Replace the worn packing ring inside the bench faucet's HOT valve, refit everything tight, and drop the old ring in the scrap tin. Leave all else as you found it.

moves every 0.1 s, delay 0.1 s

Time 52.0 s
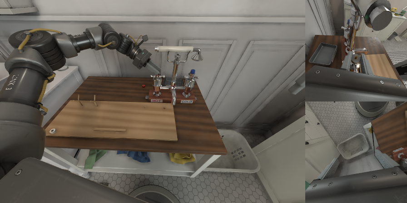C544 R614549313500600500404500527110e620483250 L507568382584553487484500401025e399534343 E516544

L498501504499445501500
L498501503499444501500
L497501502499444501500
L497501501499451500500
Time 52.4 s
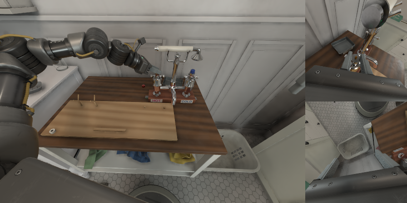C544 R614549313500600500404500527110e620482250 L506568384571553547555500417025e398528341 E516544

L497501500500457500500
R499499500 L498500499500464500500e582448500
L498500499500470500500e579448490
L498499498500480500500
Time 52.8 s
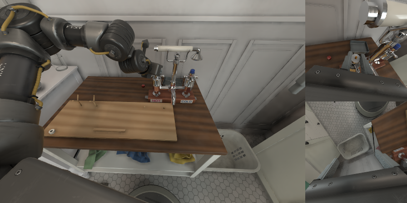C544 R614549313500600500404500527110e619482250 L505568384536553577591500458025e427509341 E516544

R499500499 L499499498e529480491
R499500499
hold
hold
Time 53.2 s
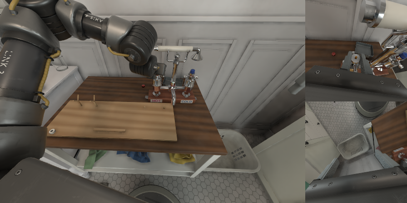C544 R614549313500600500404500527110e620482250 L505568384526553581595500470025e434504339 E516544

L500499499
hold
hold
hold
L500499499500500500513
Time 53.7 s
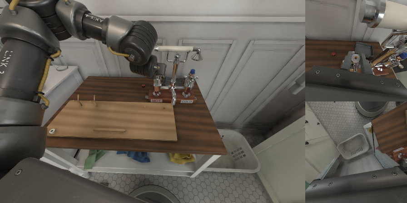C544 R614549313500600500404500527110e620482250 L505568384526553581595500470025e434505339 E516544

hold
hold
hold
L500501500500502500500
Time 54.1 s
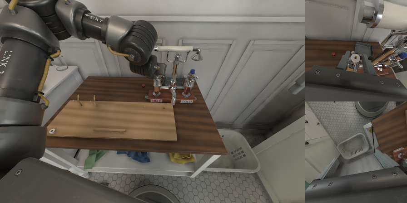C544 R614549313500600500404500527110e620482250 L505568384526553581595499470038e434504339 E516544

L500501499500509500500
L501501498500518500500
L500501498500529500500
L500501499500536500500
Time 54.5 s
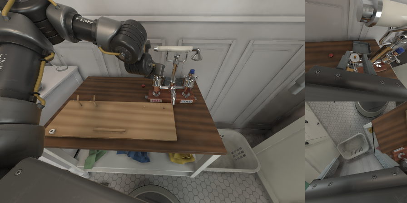C544 R614549313500600500404499527110e619483250 L505569384541554573587500451038e418512341 E516544

L500500499500543499500
L502499498500550499500e436548491
L502498497500555499500
L502497497501557498500
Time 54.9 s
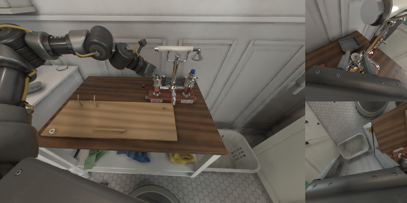C544 R614549313500600500404500527110e620483250 L506569383576555536543500410038e395529339 E516544

L501498496501557498500
L500500496500554498500
L499501496499552499500
L500500496499550499500
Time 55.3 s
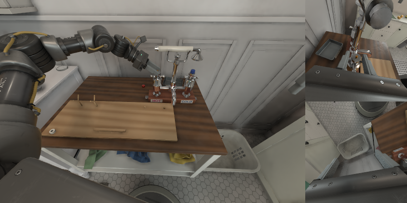C544 R614549313500600500404500527110e620482250 L506569382583553484481500402038e400532342 E516544

L500498496500549499500
L500497497500541500500
L499498497501531501472
L498500497500518501500
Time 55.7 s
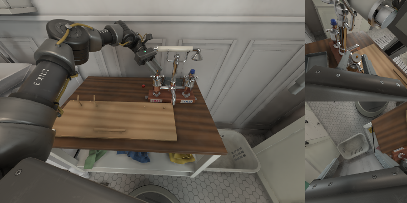C544 R614549313500600500404500527110e619482250 L506568381560552440429500429038e433526348 E516544

L498500498500508500500
hold
hold
L500500500
L500500500500499500500
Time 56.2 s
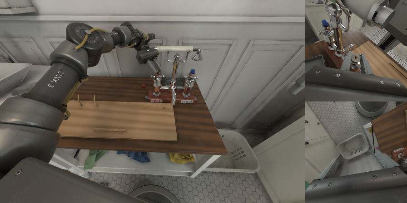C544 R614549313500600500404500527110e620482250 L505568381553552433422500438026e443528349 E516544

L501500501500492500500
L501500501500482500500
L502501502500469500500
L502502503500459501500
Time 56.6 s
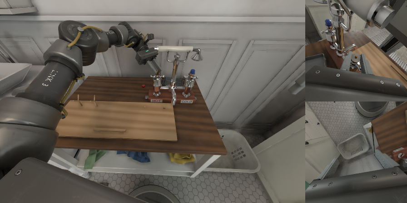C544 R614549313500600500404500527110e620483250 L506568381560552439428500430026e437526349 E516544

L500502504500453501500e405523486
L500501504500451501500e418524481
L499501504500449501500e437515479
L499500504500446502500e457502481
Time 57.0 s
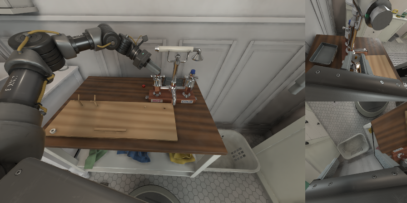C544 R614549313500600500404500527110e620483250 L507568382583552482479500402025e405532344 E516544

L498501504499445501500e482488488
L498501503499445501500
L497501502499447501500
L497501501499452500500
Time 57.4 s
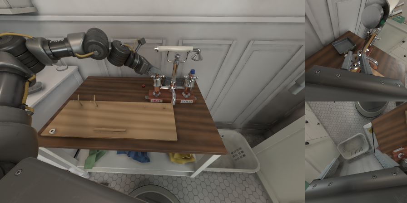C544 R614549313500600500404500527110e620483250 L506568384570553548557500418025e399526340 E516544

R500500501 L497501500499457500500e579447505
R499499500 L497500499500465500500
L498500499500472500513e576452489
L498499498500482500500
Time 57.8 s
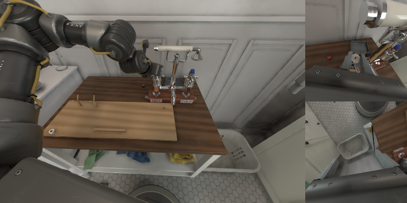C544 R614549313500600500404500527110e619482250 L505568384538553576589500455025e421511341 E516544

hold
R500500499 L499500499
L500501501
L501501500500507500500
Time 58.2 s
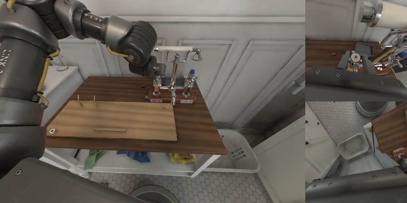C544 R614549313500600500404500527110e620483250 L505568384526553581595500470038e434504339 E516544

L502500499500517500500
L501501499499527500500e428533506
L500501500499535500500
L500500499500542499500
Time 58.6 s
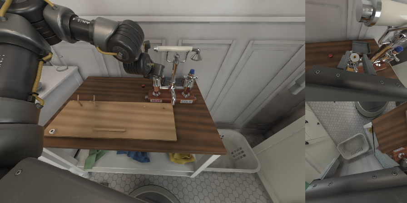C544 R614549313500600500404499527110e619483250 L505569384544554572585500448038e412514341 E516544

L502498499501548499500e431550492
L502498497501553498500
L502497497501556498500
L500498497500557498500
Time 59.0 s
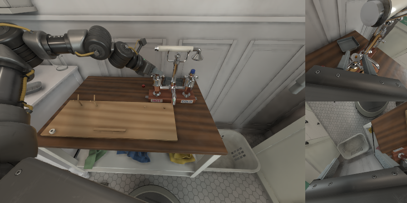C544 R614549313500600500404500527110e620482250 L506568383574555539547500412038e395527338 E516544

L500499497500556499500
L500501496500553499500
L501500495500551499500
L500499495500549499500
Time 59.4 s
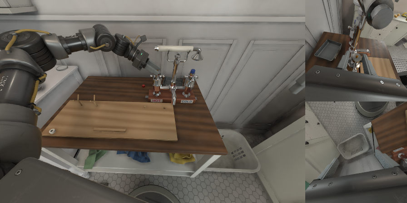C544 R614549313500600500404500527110e620482250 L506568382582553479476500403038e405530343 E516544

L500497497500542500500
L499498497500534500472
L499499497500522501500
hold
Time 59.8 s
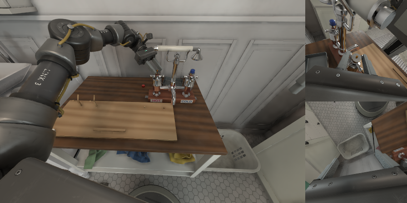C544 R614549313500600500404500527110e619482250 L505568381556552436425501434034e441527349 E516544

hold
hold
L500500501500493500500
L501500501500484500500
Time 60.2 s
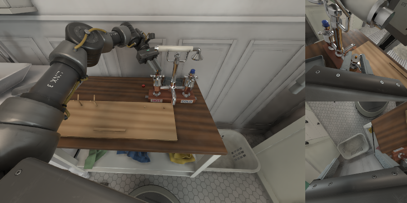C544 R614549313500600500404500527110e620482250 L506568381553553433422500438027e443528349 E516544

L502501502500471500500
L502501503500461501500
L501501503500454502500
L500500504500452502500
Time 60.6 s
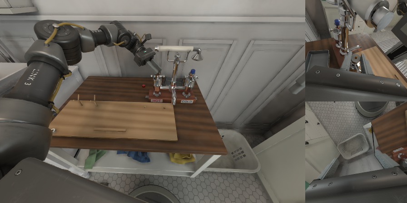C544 R614549313500600500404500527110e620482250 L507568381572552454447500415026e422527348 E516544

L499500504500449501500e435517480
L499499504500447501500
L498499504499445501500
L498499503499444501500
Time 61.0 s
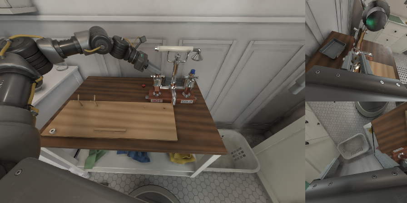C544 R614549313500600500404500527110e620483250 L507568383584553510511500401025e396534341 E516544

R501501501 L496498502499445500500
R500500501 L496498501499451500500
L496498500500457500500
L497497499500464500500e581445498
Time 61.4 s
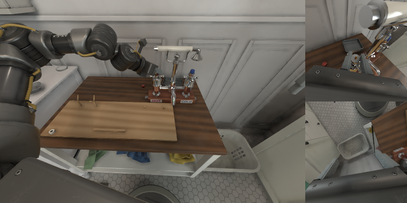C544 R614549313500600500404500527110e619482250 L505568384557554562574500433025e404524341 E516544

L497496498501470500500e579444487
R499499499 L498496498501480499500e555459485
L498495498501490500500
R499499498 L499495497
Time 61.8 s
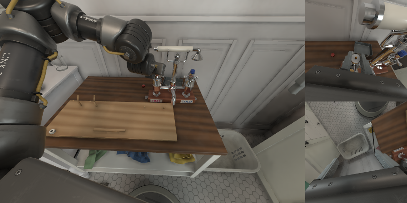C544 R614549313500600500404500527110e619482250 L504568384526554580595500469025e433504339 E516544

hold
hold
L500499498500500500500
hold
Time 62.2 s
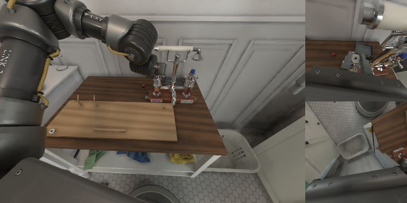C544 R614549312500600500404500527110e620482249 L505568384525554580595500470025e434504338 E516544

hold
hold
R500500500 L500500500
hold
hold
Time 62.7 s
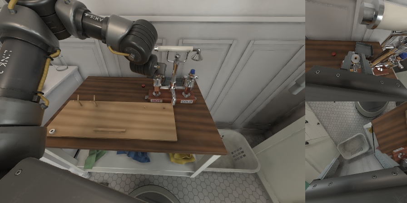C544 R614549313500600500404500527110e620483250 L505568385525554580595500470025e434504339 E516544

hold
L500500500500500500513
hold
hold
hold
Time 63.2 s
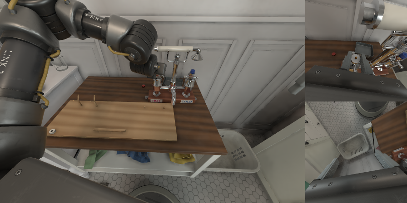C544 R614549313500600500404500527110e620483250 L505568385525554580595500470038e434504339 E516544

hold
L500498498501507500500
L501497497500517500500
L500498497500527499500
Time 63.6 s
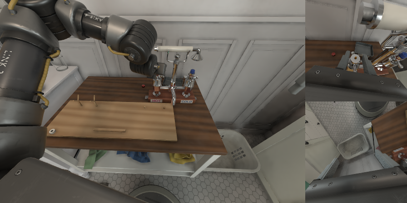C544 R614549313500600500404500527110e619482250 L505568385527554580595500467038e432505339 E516544

L500500498499535499500
L500500499500542499500
L502499499500549499500e432550492
L502499497501554498500
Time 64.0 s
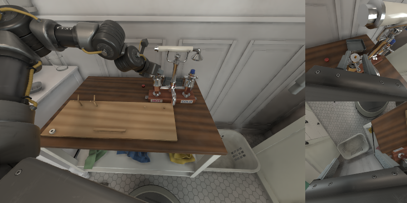C544 R614549313500600500404500527110e620482250 L506568383562555556568499426038e399525339 E516544

L502498497501556498500
L500499497501557498500
L500500496500555499500
L500501496500553499500
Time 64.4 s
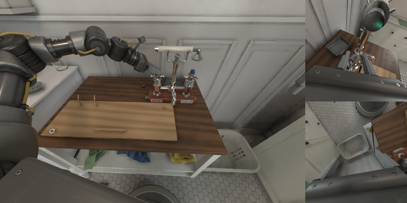C544 R614549313500600500404500527110e620483250 L506568383584554501501500400038e399531342 E516544

L501501495499551499500
L500500496499549499500
L499499497500542499500
L499498497501533500472
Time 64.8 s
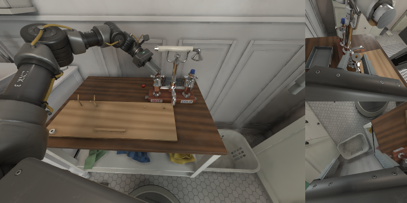C544 R614549313500600500404500527110e620482250 L506568381568552448440500420038e431526348 E516544

L499499497500521501500
L499500498500510501500
hold
hold
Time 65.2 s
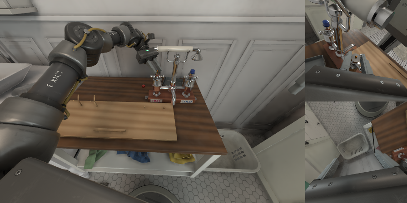C544 R614549313500600500404500527110e620483250 L505568381553553434422500437027e443528349 E516544

L500501501500493500500
L501501501500484500500
L502501502500471500500
L502502502500462501500
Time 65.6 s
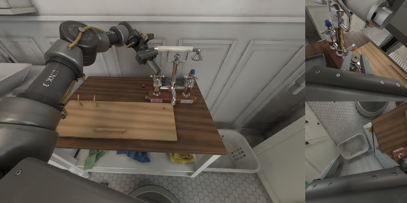C544 R614549313500600500404500527110e620483250 L506568381562552441431500428026e431526348 E516544

L501502504500454502500e406520487
L500502504500451502500e417523482
L499501504500449502500e434516479
L499501504500448502500e456503481
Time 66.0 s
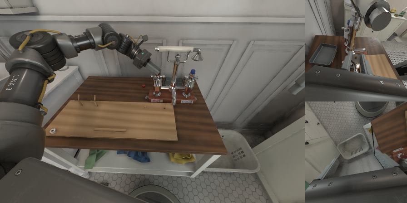C544 R614549313500600500404500527110e621483250 L507568382584552487484500401025e400533343 E516544

L498501504499446501500e477490486
L498501503499445501500
L497501502499446501500
L497501501499451500500
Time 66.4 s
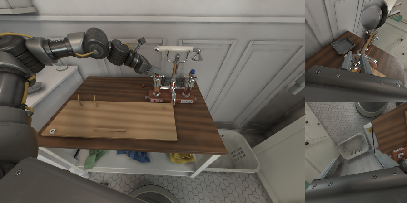C544 R614549313500600500404500527110e620483250 L506568384575553539546500411025e395530339 E516544

L497501500499456500500e575448506
R499499500 L497501499500463500500
L498500499500470500513e579451490
L498500499500479500500e557463488
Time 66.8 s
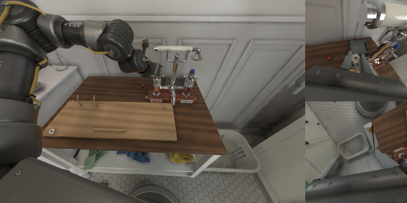C544 R614549313500600500404500527110e619482250 L505568384540553575588500453025e419512341 E516544

hold
R500500499 L499499499
R499500500 L499500500
L500500500500506500500
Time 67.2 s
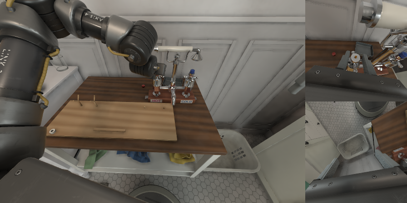C544 R614549313500600500404500527110e620483250 L505568384525553581595500470038e434503338 E516544

L502500499500515500500
L501501499499525499500
L500501499499533499500e419544504
L500500499500540499500
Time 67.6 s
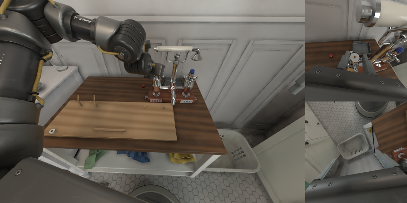C544 R614549313499600500404499527110e619483250 L505568384538554575589500454038e421509340 E516544

L502499498501547499500
L503498497501553499500e448542492
L502497497501557498500
L501497497501558498500
